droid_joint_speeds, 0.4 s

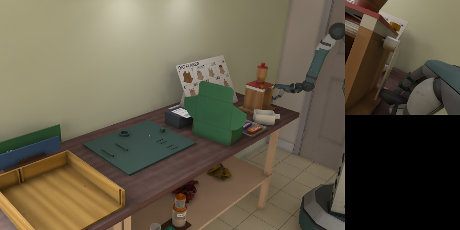R joints -85 56 115 -58 22, 88 604 853, -18 55 -82, 38 80 46, 18, tips 15 29 124, 23 62 126, 4 62 126. Torso joints 666. Base. Camera -2106 542 1613, 87 29 -40, 33 -94 5

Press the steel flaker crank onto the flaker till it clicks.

[-0.01, 0.00, 0.00, 0.00, 0.00, 0.78, -0.005, -0.070, 0.022, 0.002, 0.050, 0.016, -0.002, 0.027, 0.009, 0.000, 0.000, 0.000, -0.003]
